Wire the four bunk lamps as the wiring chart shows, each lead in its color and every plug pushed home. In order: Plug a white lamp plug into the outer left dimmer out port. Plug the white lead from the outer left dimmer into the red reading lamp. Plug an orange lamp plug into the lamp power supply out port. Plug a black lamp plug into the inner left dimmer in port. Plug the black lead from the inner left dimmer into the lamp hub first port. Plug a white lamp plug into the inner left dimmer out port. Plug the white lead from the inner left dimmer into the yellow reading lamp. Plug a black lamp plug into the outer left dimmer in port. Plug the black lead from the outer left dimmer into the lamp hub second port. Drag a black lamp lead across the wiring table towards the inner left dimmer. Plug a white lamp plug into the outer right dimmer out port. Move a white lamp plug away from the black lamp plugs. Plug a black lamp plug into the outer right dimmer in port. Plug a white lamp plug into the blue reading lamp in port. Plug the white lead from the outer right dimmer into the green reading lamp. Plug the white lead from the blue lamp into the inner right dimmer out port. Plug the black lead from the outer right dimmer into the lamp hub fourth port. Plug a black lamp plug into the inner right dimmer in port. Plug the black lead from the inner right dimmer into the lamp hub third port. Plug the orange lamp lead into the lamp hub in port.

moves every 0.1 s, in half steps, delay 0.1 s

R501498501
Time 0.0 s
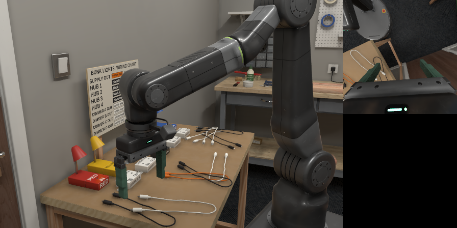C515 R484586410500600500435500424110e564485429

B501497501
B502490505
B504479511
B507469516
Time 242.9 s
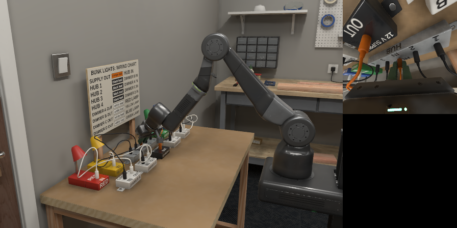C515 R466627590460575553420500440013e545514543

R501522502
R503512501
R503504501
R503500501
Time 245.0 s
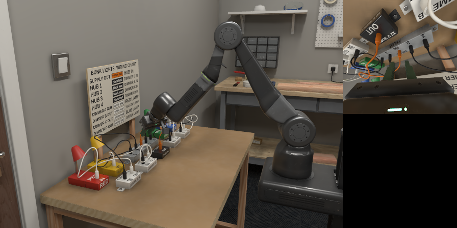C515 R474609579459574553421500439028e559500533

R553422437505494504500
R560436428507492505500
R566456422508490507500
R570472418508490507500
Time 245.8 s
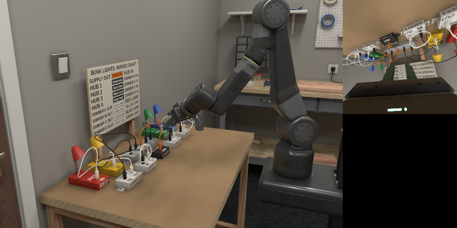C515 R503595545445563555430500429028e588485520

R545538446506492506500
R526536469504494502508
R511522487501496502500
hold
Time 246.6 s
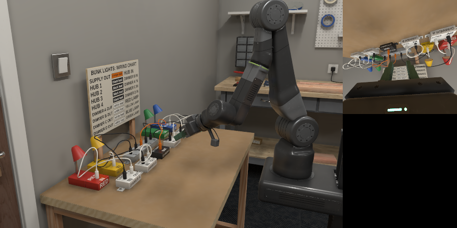C515 R509602537440559554433500426036e584487517

hold
hold
hold
hold
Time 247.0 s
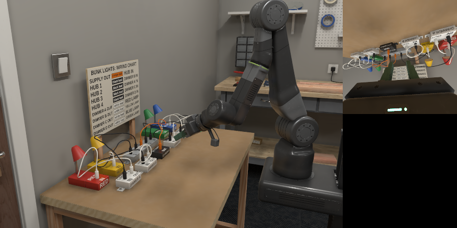C515 R509602537440559554433500426036e584487517

hold
hold
hold
hold
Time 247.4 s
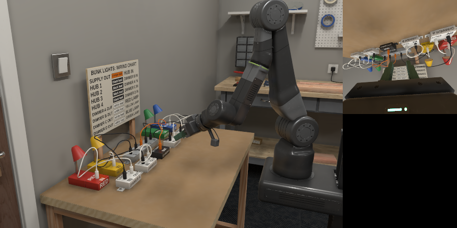C515 R509602537440559554433500426036e584487517

done
